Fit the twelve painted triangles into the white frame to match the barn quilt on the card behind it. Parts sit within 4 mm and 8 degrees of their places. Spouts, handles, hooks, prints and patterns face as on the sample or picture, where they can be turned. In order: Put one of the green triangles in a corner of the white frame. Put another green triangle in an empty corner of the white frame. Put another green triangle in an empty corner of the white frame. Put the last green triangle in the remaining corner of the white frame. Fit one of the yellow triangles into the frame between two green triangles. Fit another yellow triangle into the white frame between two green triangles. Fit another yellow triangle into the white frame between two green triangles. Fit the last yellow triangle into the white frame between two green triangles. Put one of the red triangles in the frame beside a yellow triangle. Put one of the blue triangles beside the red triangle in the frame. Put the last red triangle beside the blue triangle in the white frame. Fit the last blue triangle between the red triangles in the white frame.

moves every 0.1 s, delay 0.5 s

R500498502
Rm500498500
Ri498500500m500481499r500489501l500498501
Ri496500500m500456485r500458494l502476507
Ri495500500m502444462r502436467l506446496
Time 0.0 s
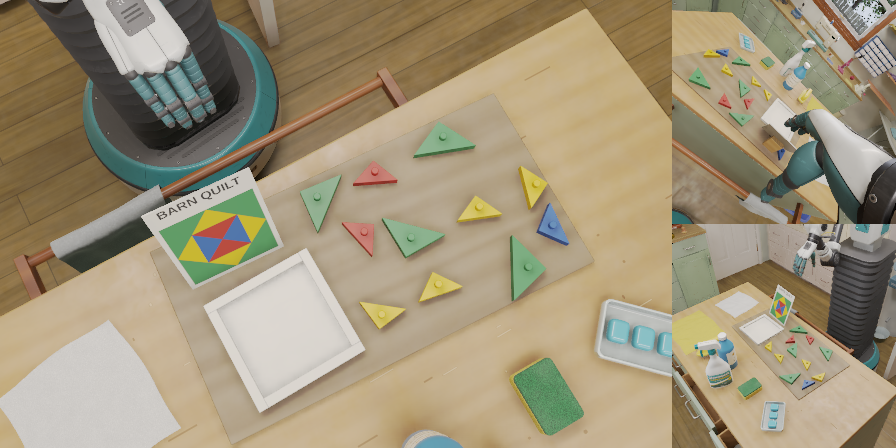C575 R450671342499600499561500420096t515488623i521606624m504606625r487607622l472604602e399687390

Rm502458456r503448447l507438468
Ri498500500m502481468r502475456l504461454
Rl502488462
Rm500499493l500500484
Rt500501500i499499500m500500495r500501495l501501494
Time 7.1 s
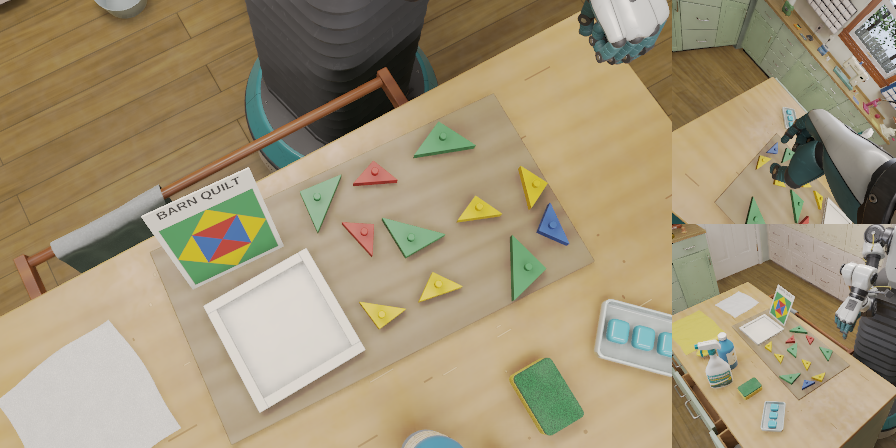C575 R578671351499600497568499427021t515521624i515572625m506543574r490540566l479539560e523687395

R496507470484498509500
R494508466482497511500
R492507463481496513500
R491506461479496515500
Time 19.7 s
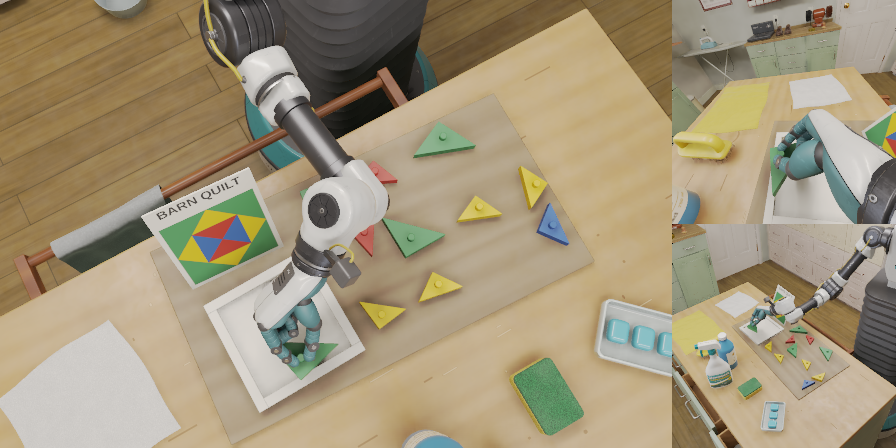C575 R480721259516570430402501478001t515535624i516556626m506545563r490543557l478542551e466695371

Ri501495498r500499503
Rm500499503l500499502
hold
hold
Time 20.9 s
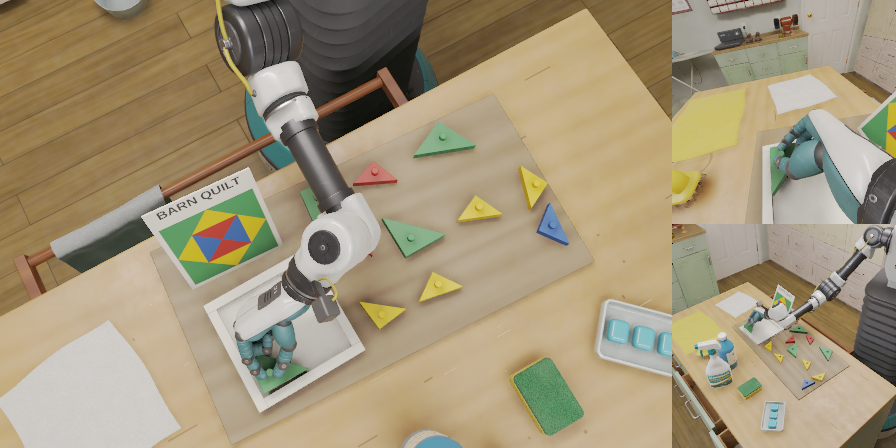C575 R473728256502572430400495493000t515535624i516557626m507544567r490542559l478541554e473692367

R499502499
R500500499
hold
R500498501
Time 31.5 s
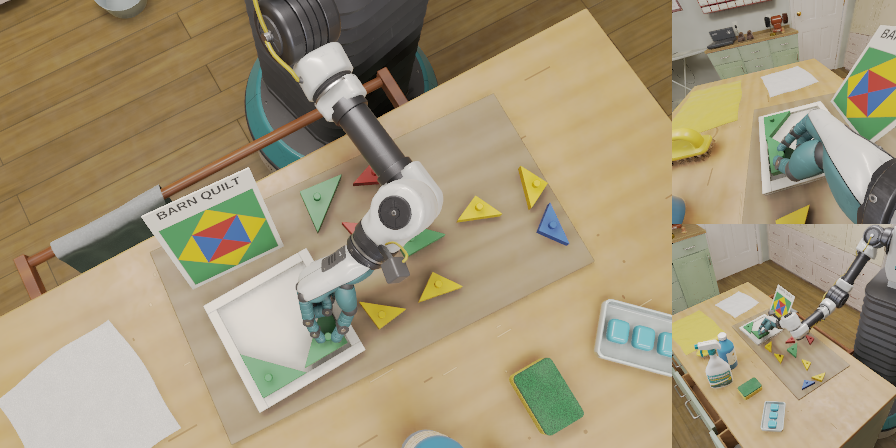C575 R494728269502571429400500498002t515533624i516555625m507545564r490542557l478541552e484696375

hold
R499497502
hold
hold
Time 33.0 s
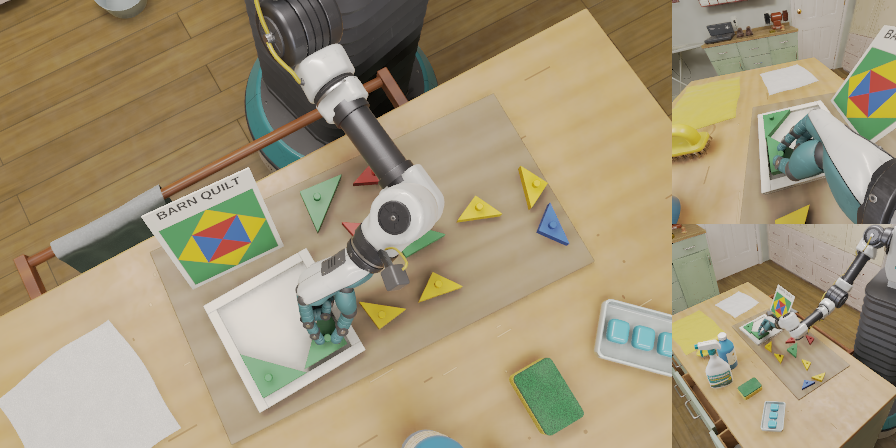C575 R494730268502574433400500498002t515534624i516556626m507544568r490542560l478540554e485695374

R500499501
hold
hold
hold
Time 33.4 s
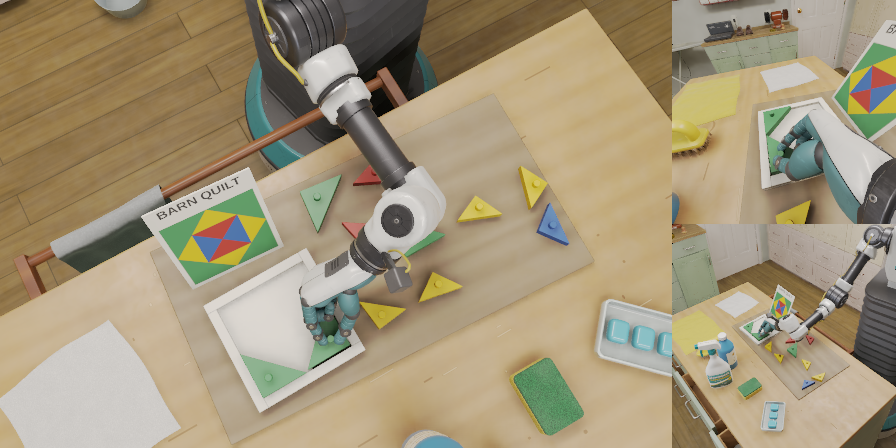C575 R495731268502574432400500498002t515534624i516556626m507544568r490542560l478540554e486694373

Rt500502499i500497499
Rt499500500i500500501
Rt500498500i500502500
Rt500496500i500504499
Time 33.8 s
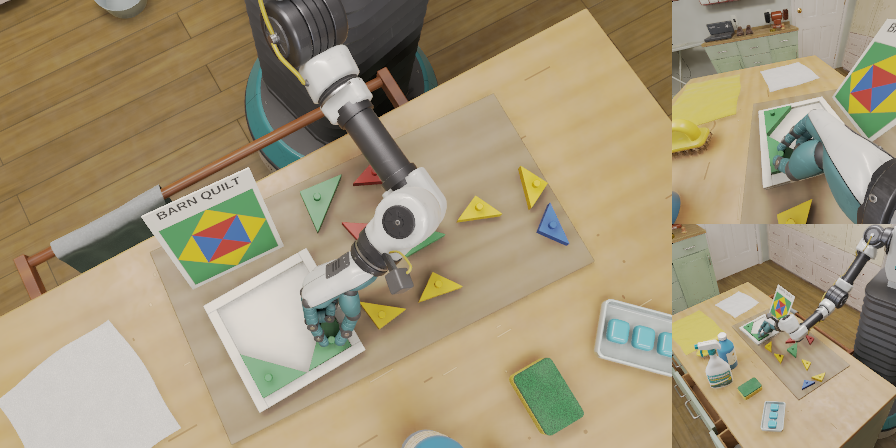C575 R495732268502574432400500498002t516534624i516556626m507544568r490542560l478540554e486694373

Rt500489500i499512498m500500502r500499502l500500501
Rt500483500i499516499m500499504r500498503l500500502
Rt500487500i499514499r500498503
Rt499491500m500499503r500499503
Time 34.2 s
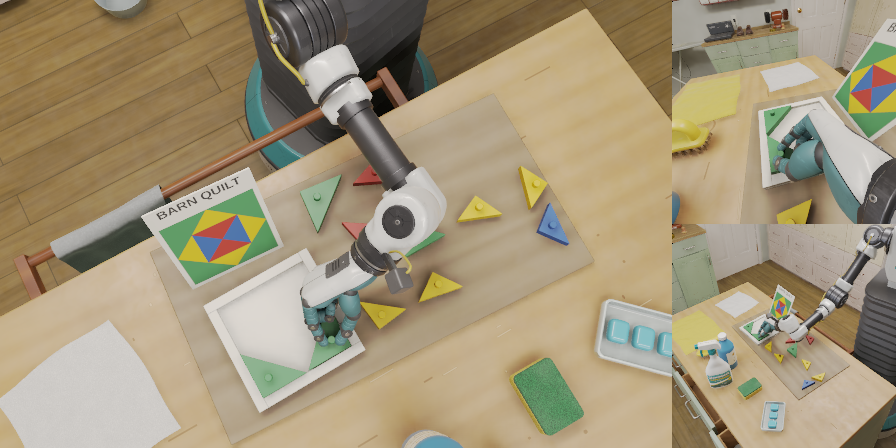C575 R495732268502574432400500498003t515533624i516557627m507544568r490542560l478540554e486694373

Rt500501500i500502500m499500503l501500502
Rt500504500r500500502
R501496501t500505500r500500502
R500494501m500500501l500500501
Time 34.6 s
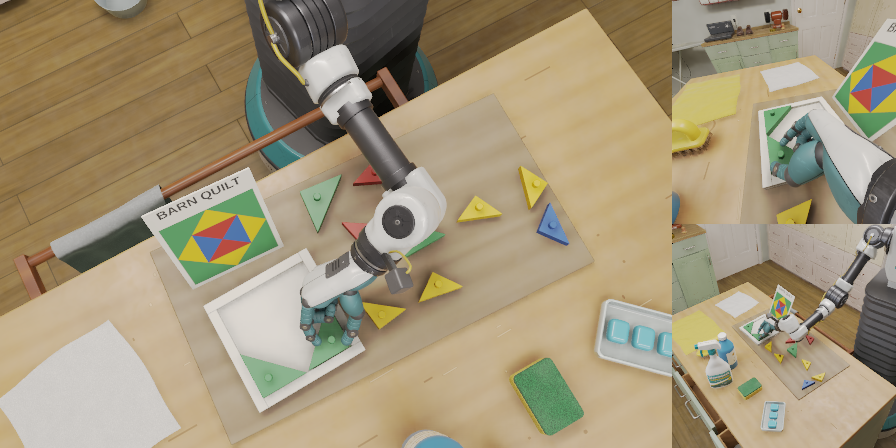C575 R495732268502574432400500498024t516518624i515571626m507544571r490540562l478540556e486694373

R501487503r500501501
R502480505500498500500l500499501
R507476511500494500500
R513478520501488500500
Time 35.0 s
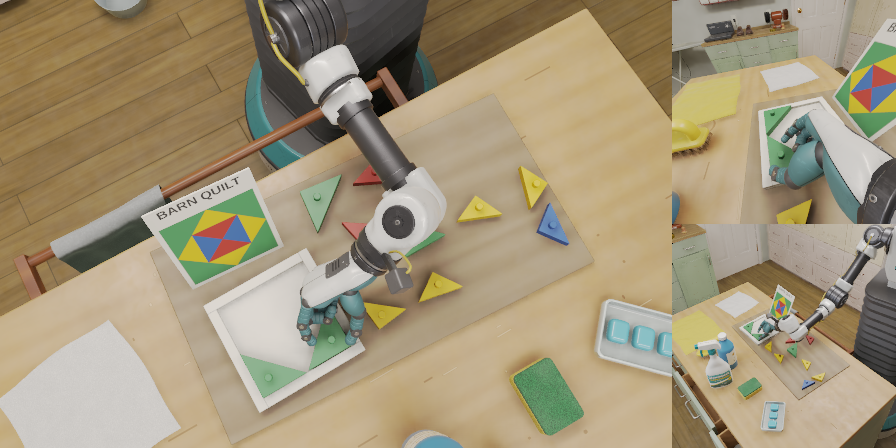C575 R495732268502574432400500498024t515520624i515573626m506543574r490540565l478540558e486694373

R522485532501480500500l501500501
R529491542502473500500
R534496549502469501500
R536497550502467501500
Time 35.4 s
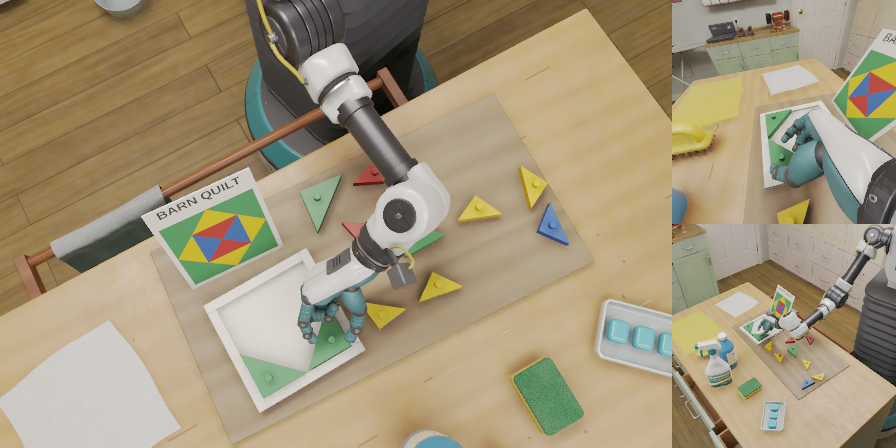C575 R496725269504574433400500495023t515521624i515573626m506543574r490540566l478539559e485696375

R536500549501467501500
R533502545501469501500
R527506537501475501500
R520508526501482501500
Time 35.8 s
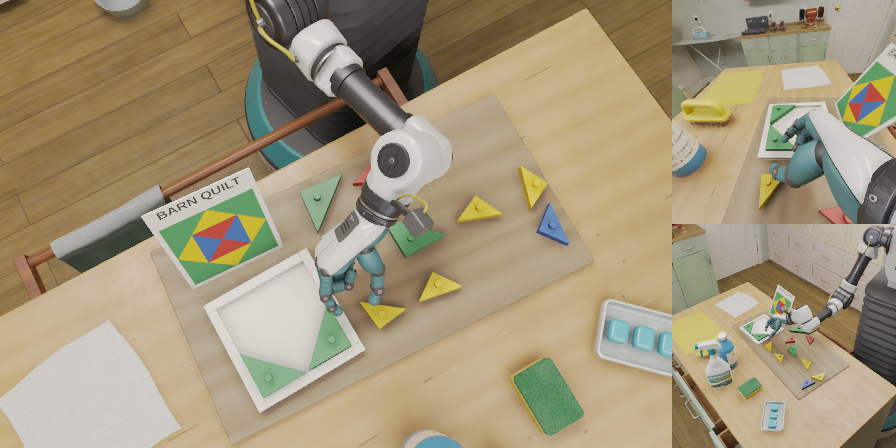C575 R507722284525576439407501463023t515521624i515573626m506543574r490540566l479539560e478704389

R513508516500489501500
R506507507500494500500
R502505503
R500502501
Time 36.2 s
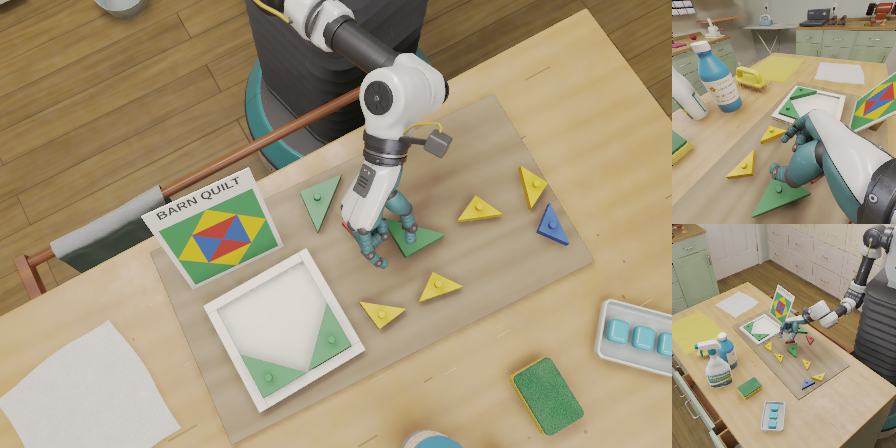C575 R521723303545577456430500429022t515521624i515573626m506543574r490541566l479539560e475710406

hold
hold
hold
hold
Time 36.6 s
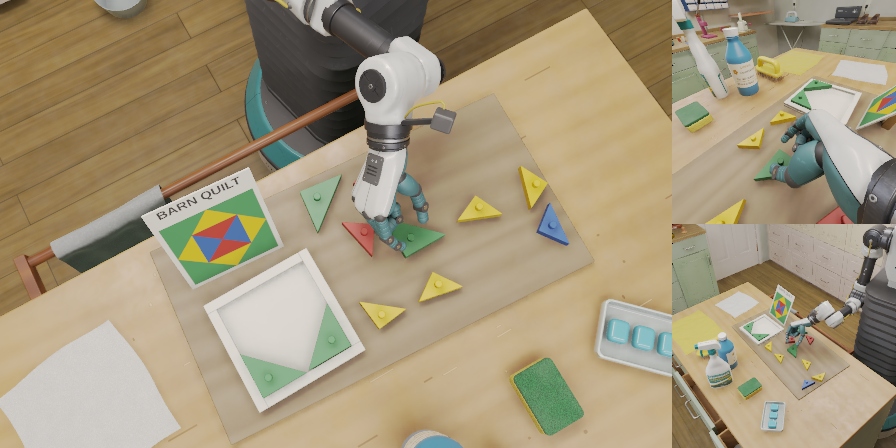C575 R524726307550578461438500421022t515521624i515573626m506543574r490541566l479539560e474710411

R501499500
hold
R501499500
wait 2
R501504501t500505500i500494500
R501509501
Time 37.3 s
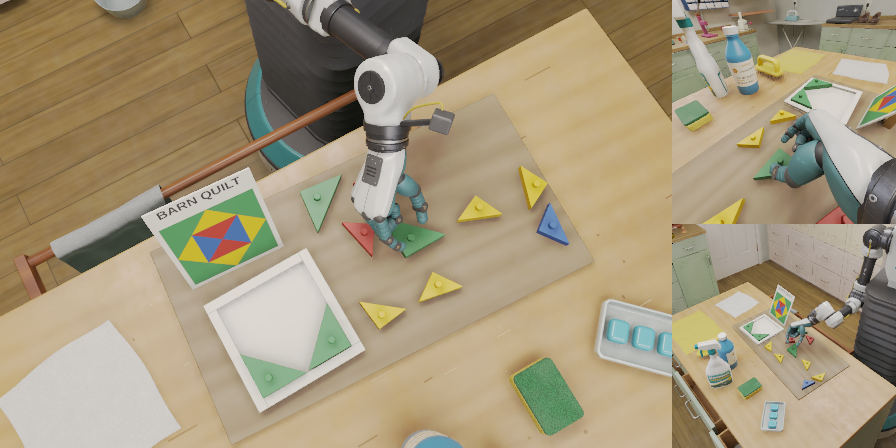C575 R524726307550577461438500422022t515521624i515573626m506543574r490541566l479539560e474710411

R501514501i500494500
R501513500t500504500i500494500
R501510500t500504500i500494500
R501505501i500494500
R501502501t499504500i500493500
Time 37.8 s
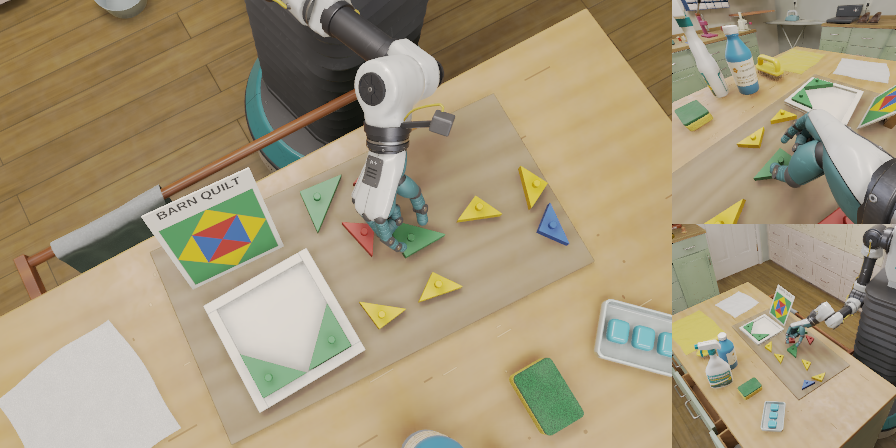C575 R525728307550578461438500422017t515524624i516569626m506543574r490541566l479539560e474710411

Rt499504500i500494500
Rt500504500i501493500
Rt500505500i501493500
Rt499505500i500498499
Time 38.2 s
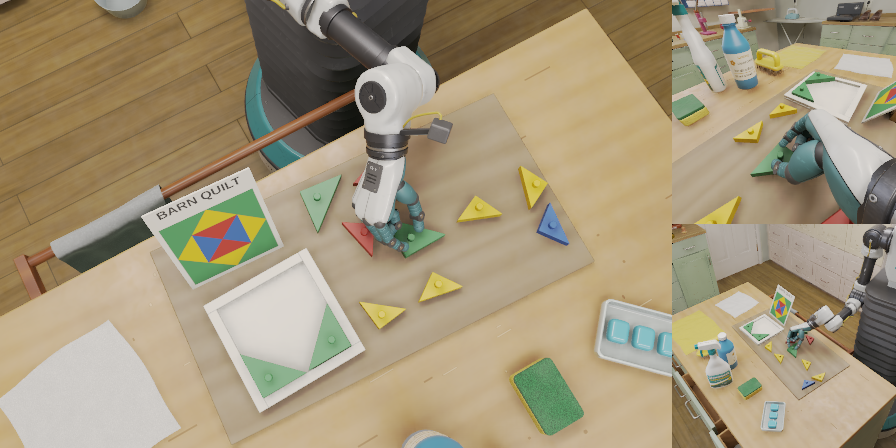C575 R525733306550578461438500422010t516528624i516563626m506543574r490541566l479539560e473710411

Rt500502499i501495498
Rt500506498i501491497m500500498r500500499l500500499
Rt500508497i502488496m500500497r500500497l500500497
Rm500500497
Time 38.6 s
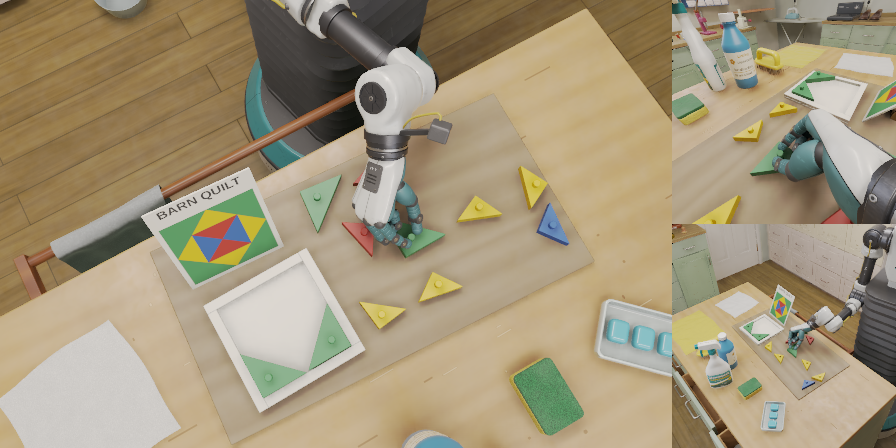C575 R525733306550577461438500422003t515532625i516556627m506543574r490541566l479539560e473710411

Rt501509498i502490497m500500497r500500497
Rm500500497r500500497l501501498
R501496501m500500497l501501498
R501491501t500509497m500500497r500500497l501501498
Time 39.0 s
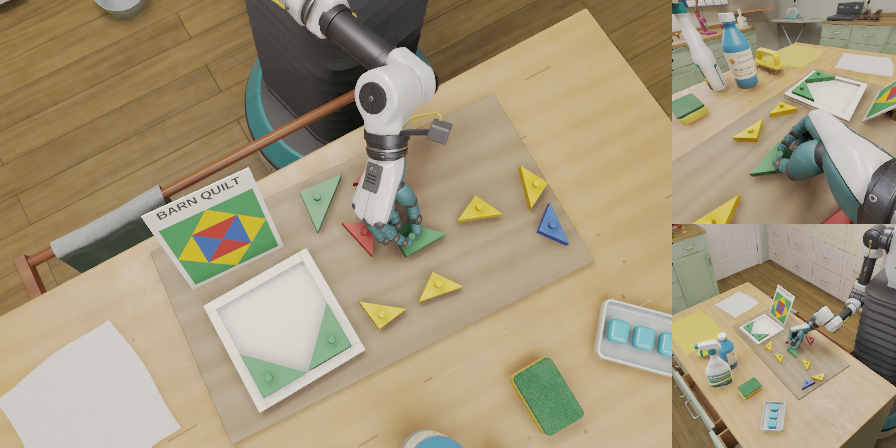C575 R525733306550577461438500422001t515533624i516555626m506543573r490540565l479539559e473710411

R500483500500501500500m500500497r500500497l500500498
R498476499500502500500t500507498i500493498m500500497l500500498
R492472497500506501500t501505499i500495498m500501498r500501498
R483472494500512501500m500501500r500502500
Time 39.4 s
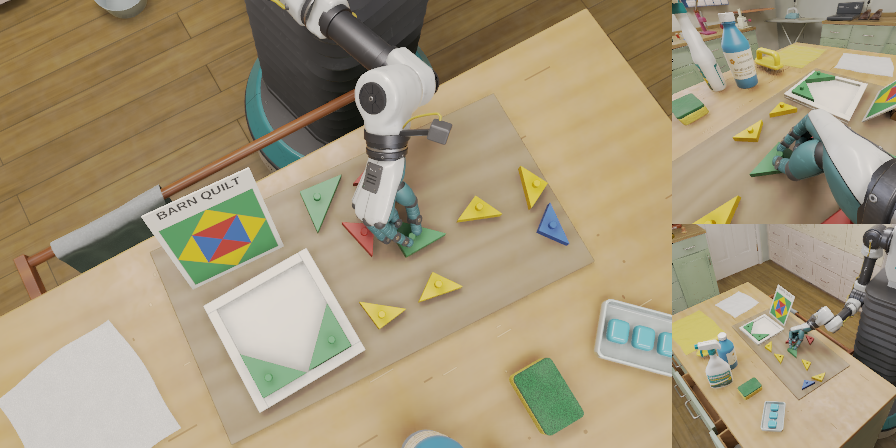C575 R525733306550578461438500422001t516533625i517554626m506543569r490540562l479540555e473710411

R473477490500520500500m500500501r500501501l500500501
R465484485500527500500m500500502
R459492482500531500500
R457496481500533500500
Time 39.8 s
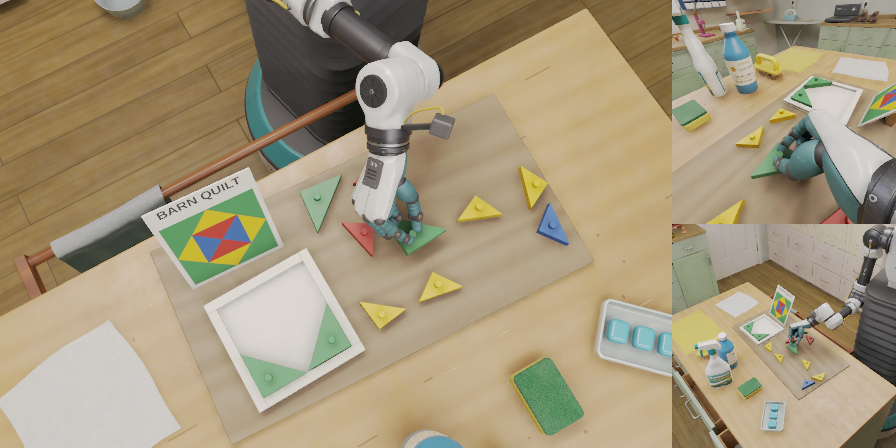C575 R524725306548578459435500424002t515533624i516555626m506544566r490540559l479541553e475710410

R456499481500534500500t501507498i501494498
R456498480500535501500t501508498i501493498m500500499
R456498480500534501500t501509498i501492498m500500498r500501499l500500499
R456498480500534500500t501509497i501491497r500501498l500501498
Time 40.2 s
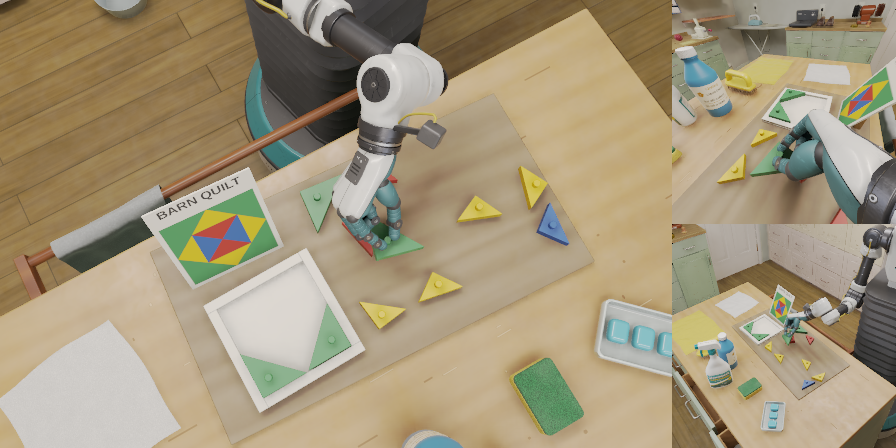C575 R510719300533578446414501449002t515532625i516555626m506544567r490541560l478541554e474709402

R455499479500534500500t501508498m500500498
R456498479500534500500t501509497m500500498r500501498
R458500479500533500500l500500499
R461504481501530500500m500501498r499501498
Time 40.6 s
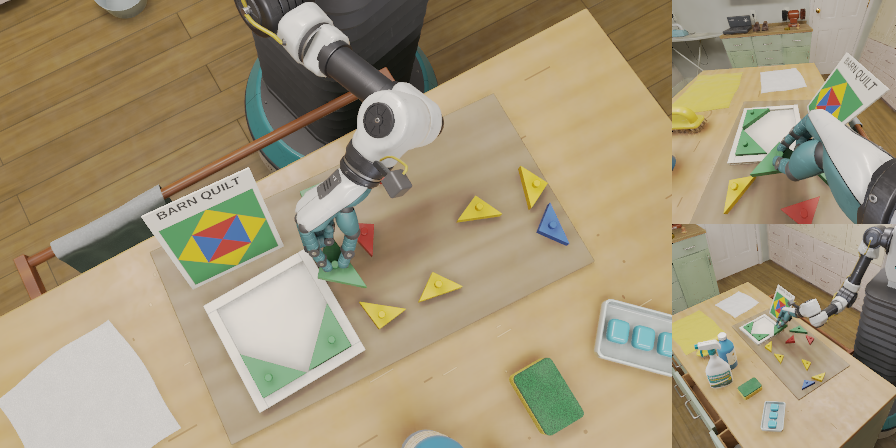C575 R491719291505578437400500493002t515533624i516555626m506544567r490542560l478541554e474704388

R468510485501524500500
R477515490500517500500
R487517496500510500500
R494514499500505500500
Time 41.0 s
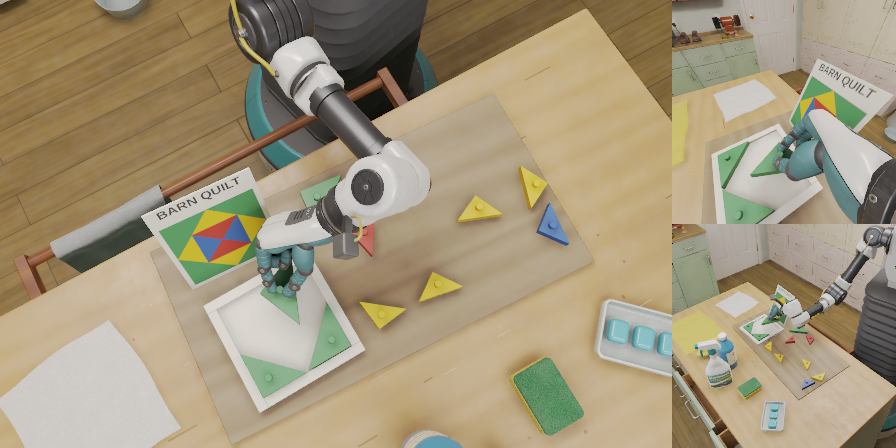C575 R473719283477578441407501538001t515533624i516555626m506544564r490543557l478541552e475695372

R498509501t501508498i501492497
Rt501505499i501495498m500499501r500499501
Rm500499503r500499502l501500502
Ri501495499r500499503l501499502
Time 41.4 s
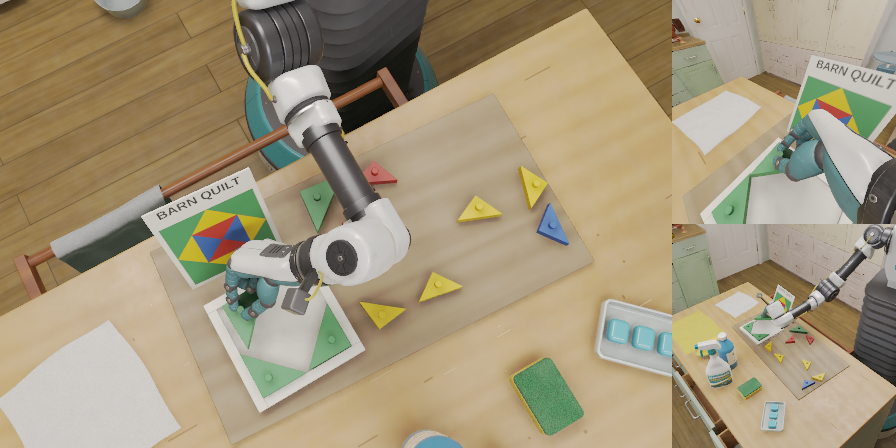C575 R462725278462578450421500561002t515533624i516555626m506545563r489543556l478541551e479687362

Rm500499503l501499502
hold
hold
Rm500500501r500499501l500500501
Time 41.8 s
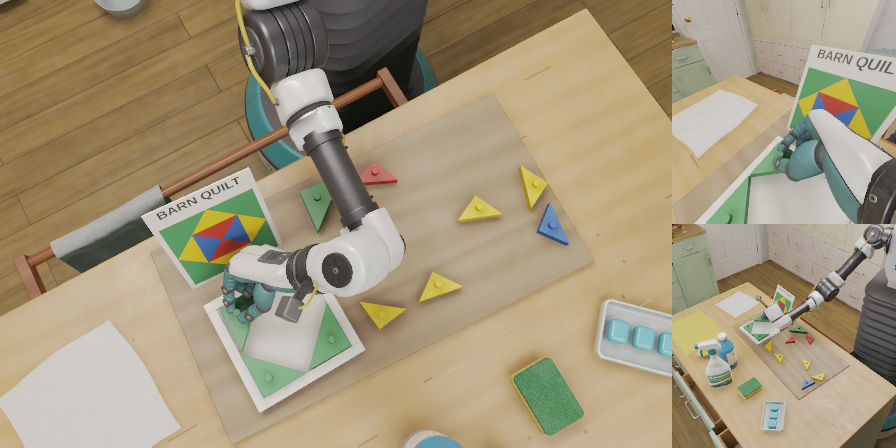C575 R461728278462578451421500562002t515533624i516555626m506545564r490542557l478541552e480686362

R500497502
hold
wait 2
R500499502500501500500
R500501501500502501500
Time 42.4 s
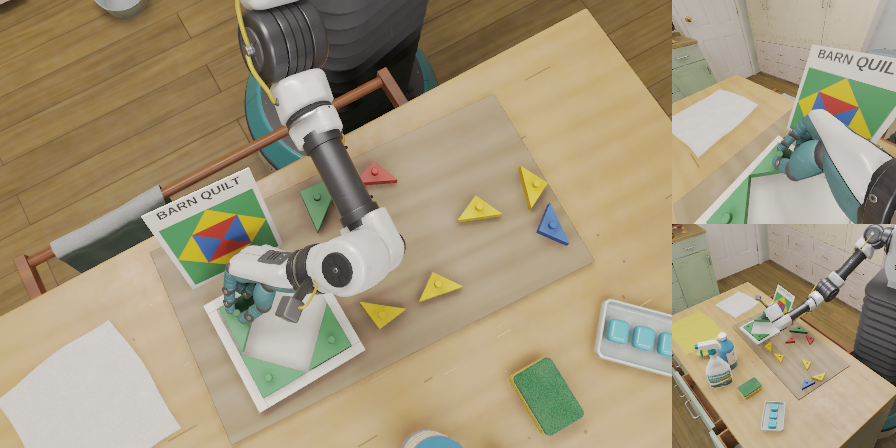C575 R461728278462578451421500562002t516533624i516555626m506544568r490541560l478540554e480686362

R500502501501502501500
R499503501
R498503502
R497503502
R497502502
R497500502
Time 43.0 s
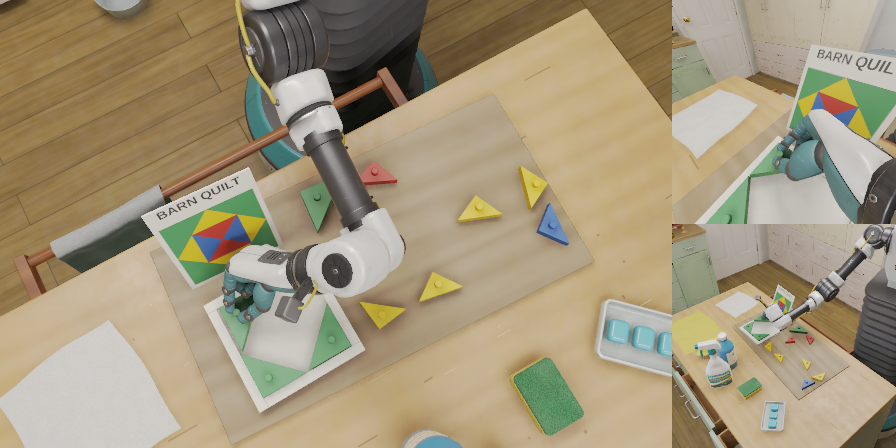C575 R461729278460578451422500563002t516533624i516555626m506544568r490541560l478540554e481685361

R498499502
hold
hold
R500498502
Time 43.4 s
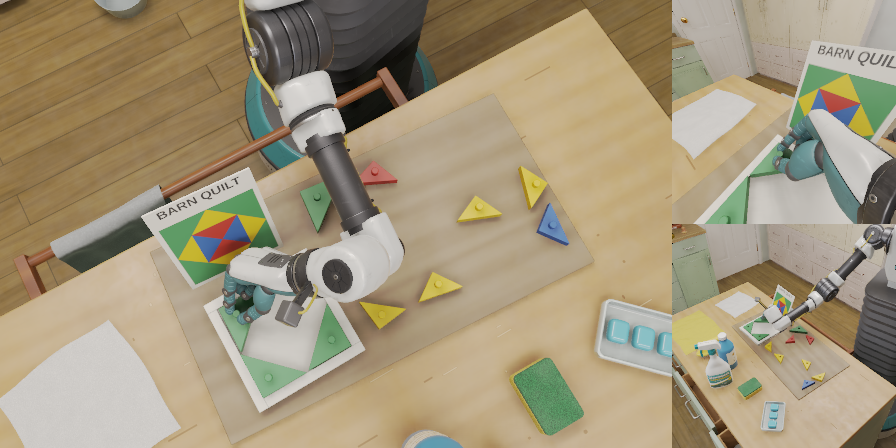C575 R460731278460578452423499563002t516533624i516555626m506544568r490541560l478540554e481685361

hold
hold
Rt500503499i500497499
Rt500499500i500499500
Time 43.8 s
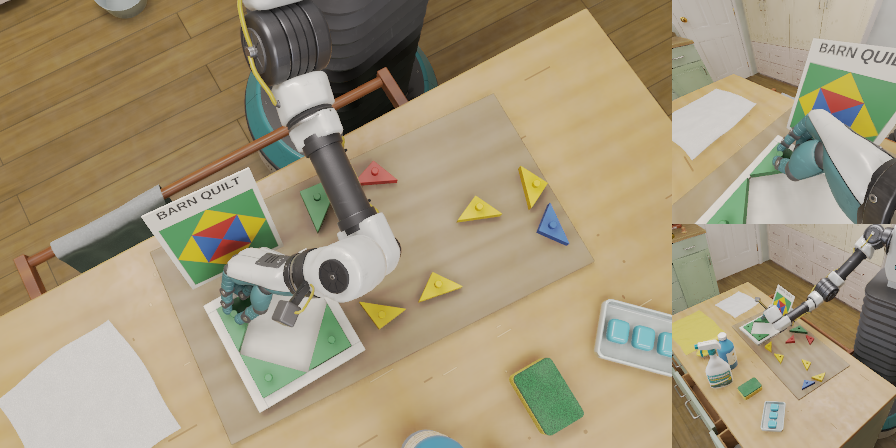C575 R460731278460578452423499563002t516533624i516555626m506544568r490541560l478540554e481685361

Rt500498500i500502500
Rt500496500i500504500
Rt500490500i499515499m500500502r500500502l500500501
Rt500487500i499519499l500500502
Rt500493500i499513499m500500502r500500503l500500502
Rm500500502
Rm500500504r500500502l501500502
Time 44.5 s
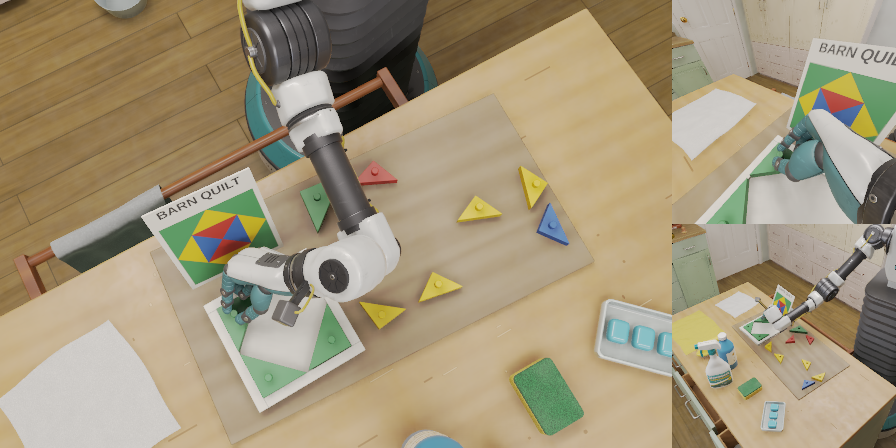C575 R460731278460578452423499563004t515531625i516556627m506544568r490541560l478540554e481685361

Rm500500504r500500502
R500497502m500500502
R500494502m500500501l500500501
R501488502500499500500r500499501l500499501
